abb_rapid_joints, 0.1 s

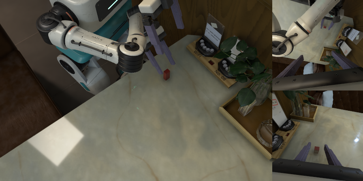R joints 91 -8 -112 119 -128 107 143, 375 8 91, 69 -17 -70, -24 -97 0, 60. L joints 120 7 -76 94 -84 100 -86, 421 -48 387, 42 -8 -91, -6 99 -12, 128. Torso joints 276. Base. Camera 754 -599 1216, -33 34 -88, 80 60 -6
T_ROB_R: MoveAbsJ [91.0,-7.6,-112.1,119.0,-127.7,106.6,142.9], vmax, fine, tool0;
T_ROB_R: g_MoveTo 59.6;
T_ROB_L: MoveAbsJ [119.8,7.3,-75.9,93.5,-83.6,99.8,-86.4], vmax, fine, tool0;
T_ROB_L: g_MoveTo 127.7;
Set_torso [276.1];
Set_base [0.0,0.0,0.0];

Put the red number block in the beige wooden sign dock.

T_ROB_R: MoveAbsJ [88.7,-8.4,-115.4,117.2,-130.4,105.1,143.9], vmax, fine, tool0;
Set_base [0.0,-0.1,0.0];
